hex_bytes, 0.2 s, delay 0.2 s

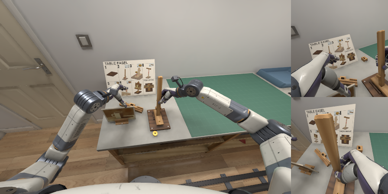R 89 468 412, -63 74 -23, -9 23 97, 9, tips 15 33 124, 22 56 125, 5 57 125, -12 51 122, -28 54 110. L -116 405 391, 48 84 26, 8 25 -96, 96, tips 15 12 123, 21 -106 124, 4 -106 125, -13 -107 122, -28 -104 102. Base. Camera 630, 0 72 69, 100 0 0

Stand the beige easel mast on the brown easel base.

7D780B81D800800800FFF800800800800800800800800800800800800800800800800800800800800800000800800800800800800800800800800800800800800800800800800
